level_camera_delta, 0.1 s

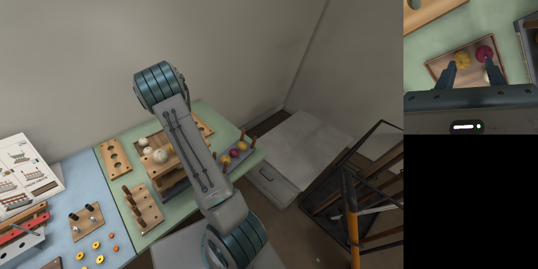R -135 626 632, 15 99 5, 31 0 -95, 52. Base. Camera 771, 0 73 68, 100 0 0

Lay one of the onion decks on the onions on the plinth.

R467504498499480501500
